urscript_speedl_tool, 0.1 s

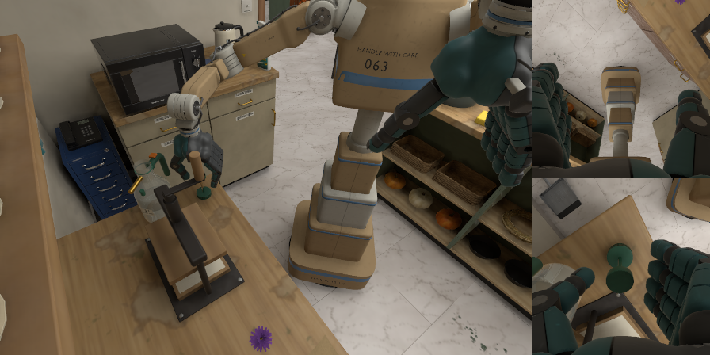R -225 691 698, 1 100 1, 100 -1 4, 75, tips 0 -52 180, 43 49 184, 14 49 184, -14 49 184, -43 49 184. L 285 288 355, 1 100 1, -98 1 19, 156, tips 0 97 180, 43 -93 183, 14 -93 183, -14 -93 183, -43 -93 183. Camera 797, 1 71 70, 100 -1 0

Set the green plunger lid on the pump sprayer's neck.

speedl(in_tool([-0.002, -0.005, 0.186, 0.00, 0.00, 0.00]), a=5) # right
rq_move(131) # right
set_thumb([0.000, 0.000, 0.000]) # right
set_index([0.000, 0.000, 0.000]) # right
set_middle([0.000, 0.000, 0.000]) # right
set_ring([0.000, 0.000, 0.000]) # right
set_little([0.000, 0.000, 0.000]) # right
speedl(in_tool([0.000, 0.000, 0.000, 0.00, 0.00, 0.00]), a=5) # left
rq_move(0) # left
set_thumb([0.000, 0.000, 0.000]) # left
set_index([0.000, 0.000, 0.000]) # left
set_middle([0.000, 0.000, 0.000]) # left
set_ring([0.000, 0.000, 0.000]) # left
set_little([0.000, 0.000, 0.000]) # left
